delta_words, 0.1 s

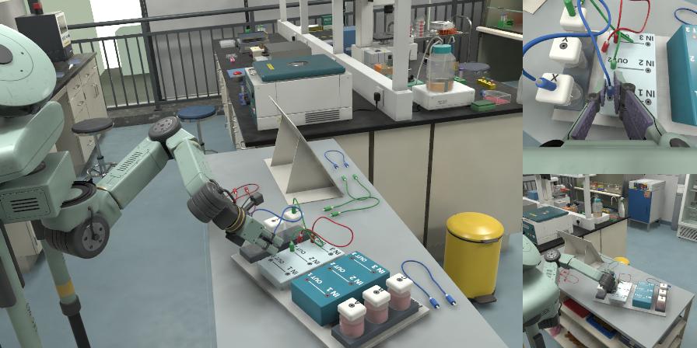R -29 663 1046, 53 74 41, 61 0 -79, 11. Base. Camera 750, -3 41 91, 100 8 0

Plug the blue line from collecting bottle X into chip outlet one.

R left 3 down 7 near 2 tipaway 0 close 2 B500500500
